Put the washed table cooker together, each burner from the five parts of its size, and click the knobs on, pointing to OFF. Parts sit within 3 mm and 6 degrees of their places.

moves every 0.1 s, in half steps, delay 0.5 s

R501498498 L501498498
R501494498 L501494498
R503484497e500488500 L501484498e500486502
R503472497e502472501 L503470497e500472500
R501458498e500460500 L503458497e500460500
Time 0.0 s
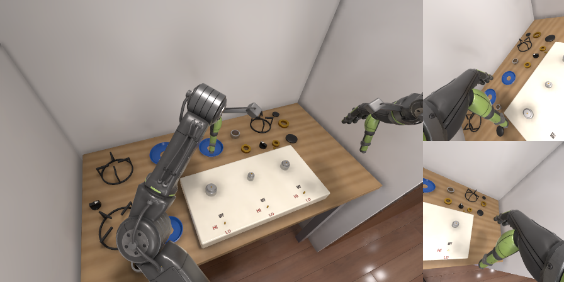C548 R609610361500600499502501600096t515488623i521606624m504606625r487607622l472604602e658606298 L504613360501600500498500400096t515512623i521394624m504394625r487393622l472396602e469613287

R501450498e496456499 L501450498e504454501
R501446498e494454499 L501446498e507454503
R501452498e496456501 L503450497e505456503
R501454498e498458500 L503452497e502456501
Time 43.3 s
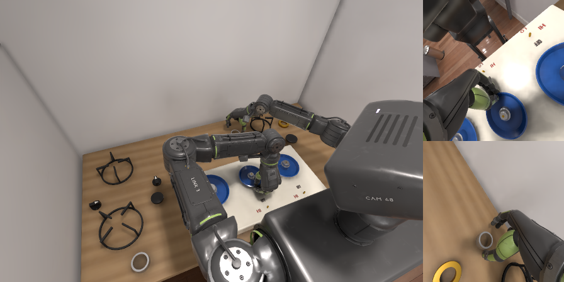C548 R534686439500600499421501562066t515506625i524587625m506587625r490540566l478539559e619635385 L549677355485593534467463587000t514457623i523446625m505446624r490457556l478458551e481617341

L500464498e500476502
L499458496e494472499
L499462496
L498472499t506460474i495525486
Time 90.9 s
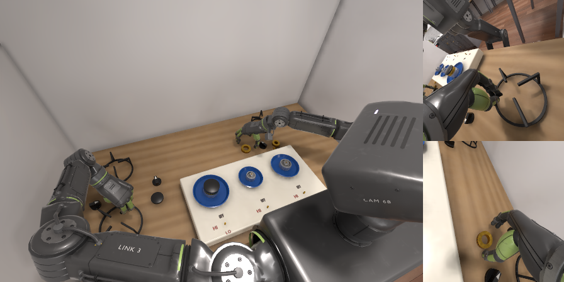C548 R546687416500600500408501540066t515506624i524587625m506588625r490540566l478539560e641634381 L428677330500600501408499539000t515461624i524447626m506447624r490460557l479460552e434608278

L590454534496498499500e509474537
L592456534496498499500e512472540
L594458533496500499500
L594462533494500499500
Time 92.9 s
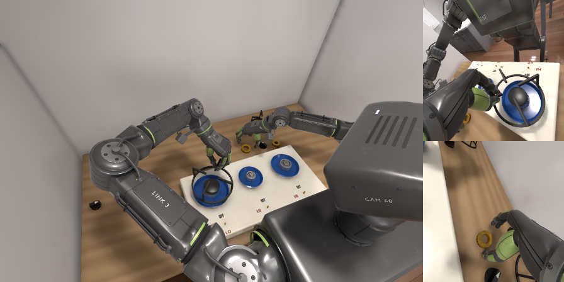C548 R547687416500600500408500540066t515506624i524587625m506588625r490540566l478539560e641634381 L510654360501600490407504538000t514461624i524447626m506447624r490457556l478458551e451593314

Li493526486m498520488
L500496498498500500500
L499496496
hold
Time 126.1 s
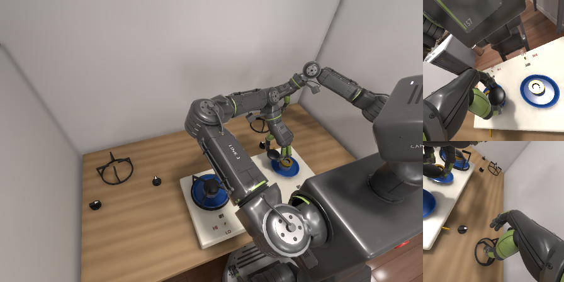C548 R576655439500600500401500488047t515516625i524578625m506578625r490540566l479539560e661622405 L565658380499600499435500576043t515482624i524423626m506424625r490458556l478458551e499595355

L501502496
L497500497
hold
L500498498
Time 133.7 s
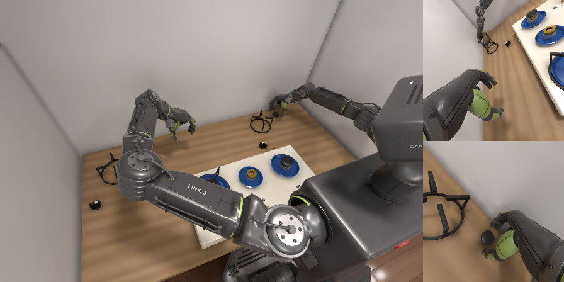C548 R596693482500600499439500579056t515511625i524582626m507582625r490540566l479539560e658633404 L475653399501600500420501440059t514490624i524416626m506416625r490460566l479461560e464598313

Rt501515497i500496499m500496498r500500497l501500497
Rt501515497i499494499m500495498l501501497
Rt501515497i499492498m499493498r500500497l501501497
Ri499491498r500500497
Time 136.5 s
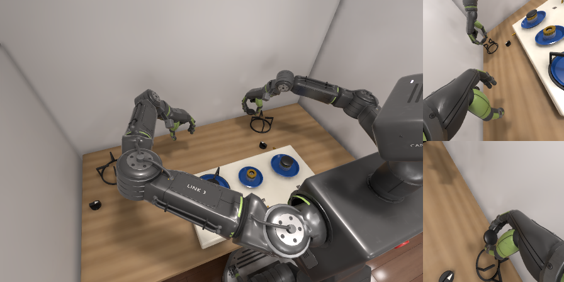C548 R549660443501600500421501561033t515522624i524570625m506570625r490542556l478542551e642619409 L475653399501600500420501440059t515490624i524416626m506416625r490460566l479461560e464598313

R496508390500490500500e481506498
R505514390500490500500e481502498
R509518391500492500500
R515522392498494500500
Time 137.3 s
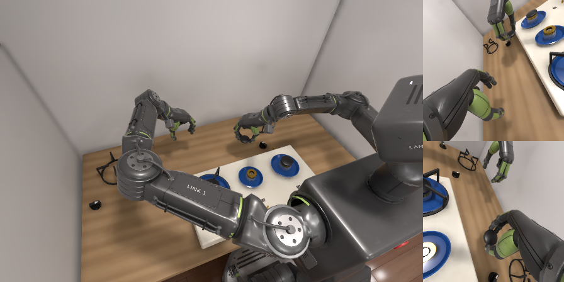C548 R538659395500600500410500543033t515522624i524570625m506570625r490542556l478542551e634620408 L475654399501600500420501440059t514490624i524416626m506416625r490460566l479461560e464598313

R513510468
R506502484
R504500493
hold
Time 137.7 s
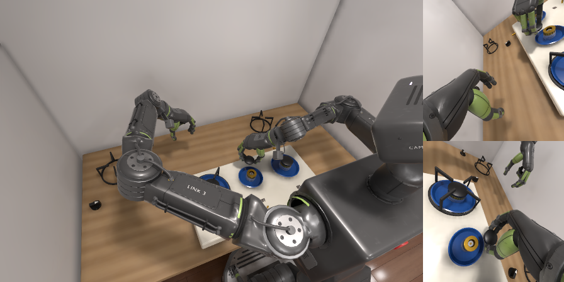C548 R541665373500600500408500540033t515522624i524570625m506570625r490542556l478542551e629624407 L475654399501600500420501440059t515490624i524416626m506416625r490460566l479461560e464598313

hold
hold
hold
hold
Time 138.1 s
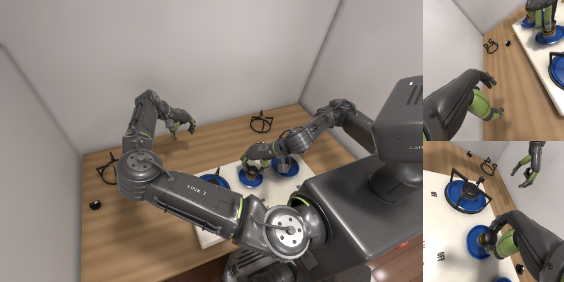C548 R544668366500600500408500539033t515522624i524570625m506570625r490542556l478542551e626627406 L475654399501600500420501440059t514490624i524416626m506416625r490460566l479461560e464598313

R504498501
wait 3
R504500499
R504506499498500500500
R504510499
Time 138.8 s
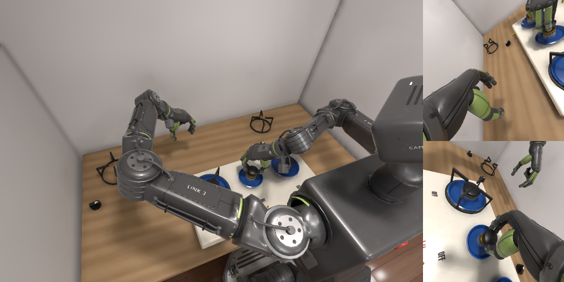C548 R544668366500600500408501539033t515522624i524570625m506570625r490542556l478542551e626627406 L475654399501600500420501440059t515490624i524416626m506416625r490460566l479461560e464598313

R502512500
R502512500
R502510500
Rt503515497i498491498r500501500
hold
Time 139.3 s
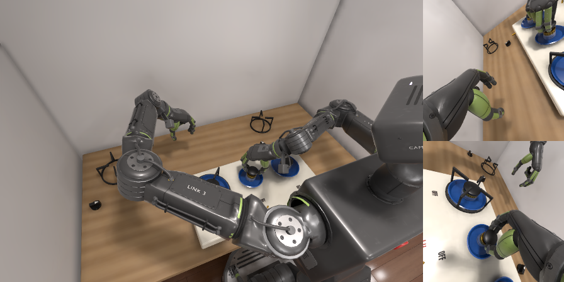C548 R544669366500600499408501539033t515522624i524570625m506570625r490542556l478542551e627628406 L475654399501600500420501440059t515490624i524416626m506416625r490460566l479461560e464598313

hold
hold
Le497520505
Le495534503
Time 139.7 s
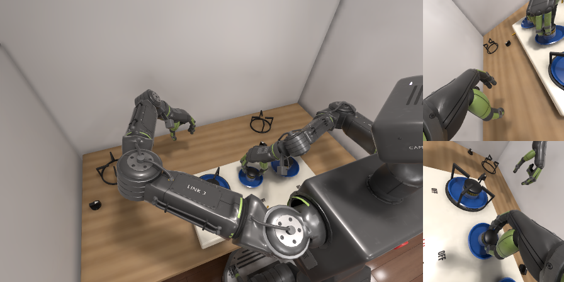C548 R544672366500600499408501539033t515522624i524570625m506569625r490542556l478542551e627630406 L475654399501600500420501440059t514490624i524416626m506416625r490460566l479461560e464598313

Le496534499
Rt500515497 Le497536503
Le498538500
Le499536504
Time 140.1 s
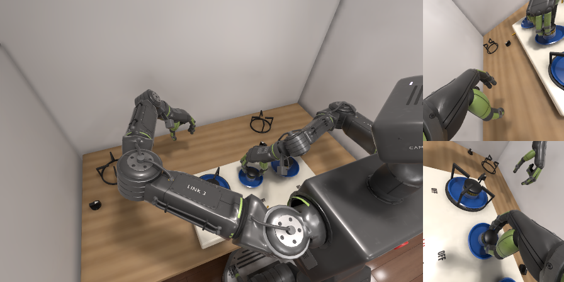C548 R544672366500600499408501539033t516521624i524570625m506569625r490543556l478542551e627630406 L475654399501600500420501440059t515490624i524416626m506416625r490460566l479461560e464598313

Le499532506
Re499492502 Le504534507
Le504536507
Le505536511
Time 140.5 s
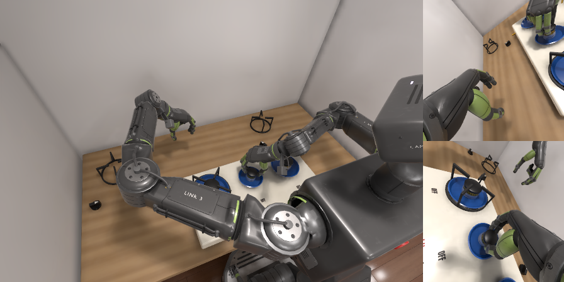C548 R544672366500600499408501539033t516521624i524570625m506569625r490543556l478542551e627630406 L475653399501600500420501440059t514490624i524416626m506416625r490460566l479461560e463605312

L504498499
Le503516505
hold
hold
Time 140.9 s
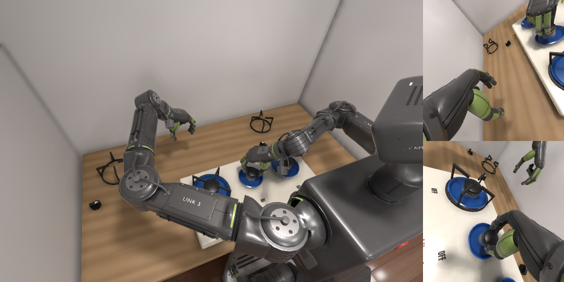C548 R544672366500600499408501539033t515521624i524569625m506569625r490543556l478542551e627629406 L475653399501600500420501440059t514490624i524416626m506416625r490460566l479461560e463613313

hold
Rt500507499i499496499m500497499 L493498496500492500500
Rt499500500i500499500m500499500 L479500491500482500500t500494500i500505500m500506500
Rt500498500i500502500m500502500 L472500486500474500500t500488500i500511500m500512500
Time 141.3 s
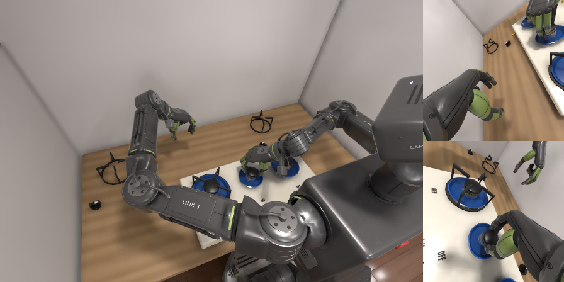C548 R544672366500600499408501539033t515521624i524569625m506569625r490543556l478542551e627629406 L475654399501600500420501440059t515490624i524416626m506416625r490460566l479461560e463618313

R503496497t500496500i500504500m500504500 L472500486500468500500t500488500i500511500m500512500
R504480499t500494500i500509500m500509500r500499502l500499501 L474500488500464500500t500489500i500512500m500511500
R505464505m500508500r500497503l501497503 L474500488500462502500t500497500m500505500
R512458526500508500500t500498500i500505500r500499505l500499504 L474500488500462502500t500497500m500503500
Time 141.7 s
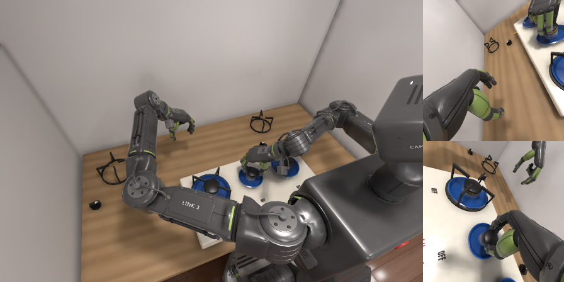C548 R544672366500600499408501539034t515521624i523570625m506569625r490543556l478542551e627629406 L474654398501600500423501437059t515490624i524416626m506416625r490460566l479461560e463618313

R522460548500518500500t500507500i500493500m500494500r500499509l501499508 L474502488500462500500t501500500i499502500
R532468575500528500500i500489500m500489500 L474502488500462500500t501495499i499503499m500504499r500500499l500500499
R539478594500534500500i500493500 L474500488500462500500t500498500i500500499m500501500r500499500l500499500
R541486603500538500500t500505500i500495500 L474500488500464500500r500499500e496492476
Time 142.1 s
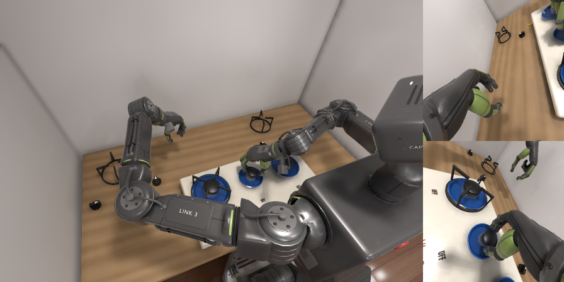C548 R544669366500600499408501539045t515516625i524576625m506576625r490542557l478541551e627628406 L467654396501600500440501420032t515477624i524430626m506431626r490460566l479461560e461618306

R541490603502538500500t500504500 L474502488500464502500r500500501e497490478
R541496603502538500500t500504500 L474500488500464502500e498494476
R541500603502538500500t500503499i500498499m500498499r500500499l500500499 L474500486500462500500r500501500l500501500e498494484
R541502603500538500500t500507498i500496499m500496499r500500498l500500498 L472502486500462500500
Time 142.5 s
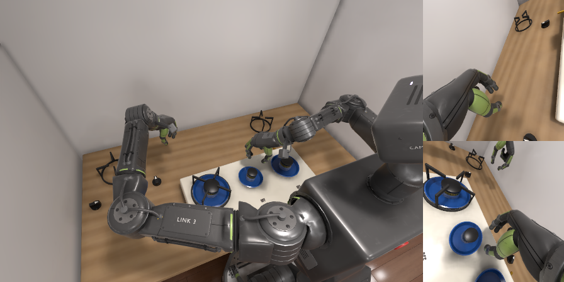C548 R548662376500600499413501550038t515519625i524572626m506573625r490541565l479539559e634623408 L462655394501600500462500407027t515475624i523433626m506433625r490460566l479461560e460618298

R541504601500538500500t500501500i500501500m501500500r500499500l500499500 L474502488500464500500
R541508603502538500500i500501501m500501501l500500501 L474502488500462500500
R541510601502538500500m500502501r500500501e518496498 L474500488500462500500
R541512601502538500500 L474502488500462502500
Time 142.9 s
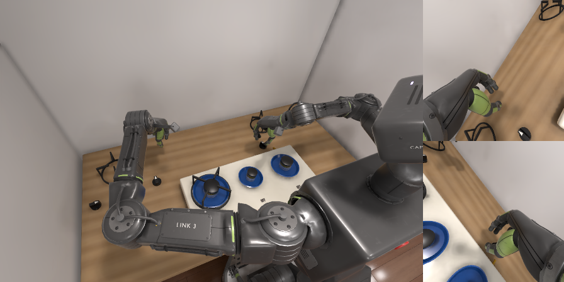C548 R556661399500600499431501572028t515524625i524568626m506568625r490541566l479539560e646621408 L456656391501600500489500401026t515474624i524433625m506433625r490460567l479460560e459616293

R541514601502538500500 L474502488500464502500
R540520599502538501500 L472502488500464500500
R537524596502536501500 L474502488500462500500
R532528583500532500500 L474502488500462500500
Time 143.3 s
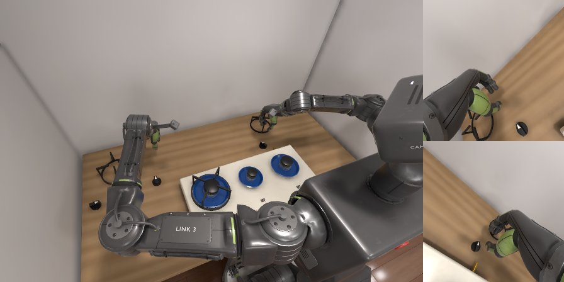C548 R565662421500600499454501589024t515527624i524567625m506567625r490540566l478539559e653622407 L449657389501600500517500402026t515474624i524433625m506433625r490460566l478461560e459616289

R528528565500528500500 L474502488500462500500
R518526541502516500500 L474502488500464500500
R511520520502506500500 L474502488500464500500
R506512507 L474502488499462502500
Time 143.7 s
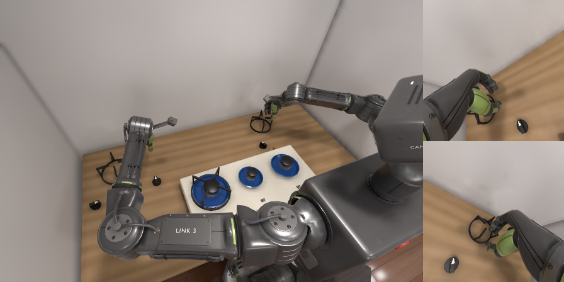C548 R574667446500600499485501599026t515526624i524567626m506567625r490540566l478539560e655622407 L442658386501600501547500412026t515474624i524433625m506433625r490460566l478461560e459616288

R502504501 L474502488499462502500
L474504488500464500500
R501500498 L474504488500462500500e500496518
Re497492503 L474504488500462500500
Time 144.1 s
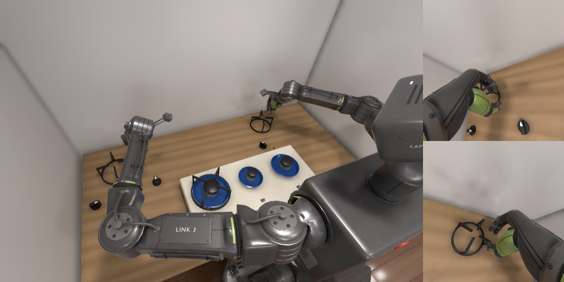C548 R579673459500600499501501600026t515526624i524567626m506567625r490540566l478539560e652625407 L436659384501600501570500428026t515474624i524433625m506433625r490460566l478461560e459616288

L475502490500464500500
L474504488500464500500
L474504488500462500500
L475506490500462502500
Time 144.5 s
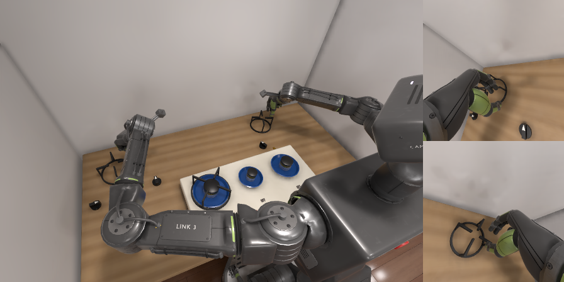C548 R579674460500600499501501600026t515526624i524567626m506567625r490540566l478539560e652626407 L429661382501600501587500451026t515474624i524433625m506433625r490460566l478461560e459617291

L474506488500462502500
L476506487498464500500
L476506487498464500500
L475508490500464500500
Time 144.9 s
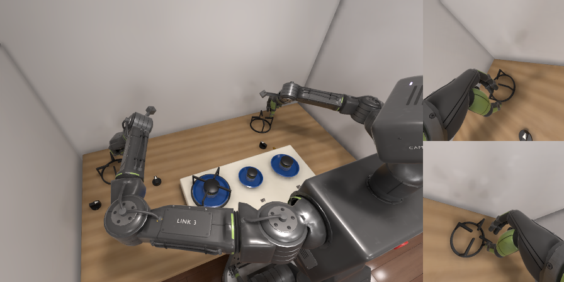C548 R579674459500600499501501600026t515526624i524567626m506567625r490540566l478539560e652624407 L423662379501600502597499477026t515474624i524433625m506433625r490460566l478461560e459616295

L475508490500462500500
L476510487500462500500
L477510489500464502500
L479512489500468502500
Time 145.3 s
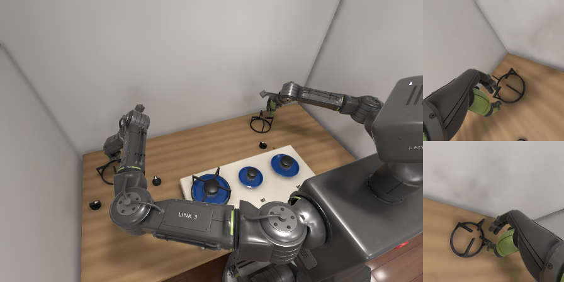C548 R579674459500600499501501600026t515526624i524567626m506567625r490540566l478539560e652624407 L417664377501600501600499504026t515474624i524433625m506433625r490460566l478461560e460618300

L481514490500474500500
L486518491500486500500
L490516494
L497510495
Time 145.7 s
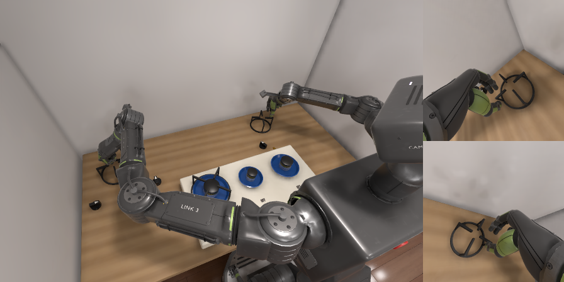C548 R579674459500600499501501600026t515526624i524567626m506567625r490540566l478539560e652624407 L411667375501600502595498532026t515474624i524433625m506433625r490460566l478461560e462619308

L501504498
hold
hold
hold
